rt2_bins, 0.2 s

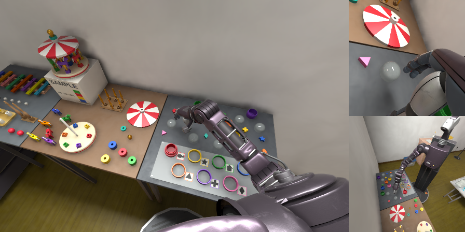R 470 -194 82, 0 0 -100, 96 26 0, 67, tips 13 -1 104, 20 79 106, 6 79 105, -9 34 55, -18 33 49. Base. Head -20 54. Camera 119 -27 678, 55 -20 -81, -34 -94 0

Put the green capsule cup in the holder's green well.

0 151 101 128 128 128 128 43 128 128 128 128 128 128 128 128 128 128 128 128 128 128 128 128 128 128 128 128
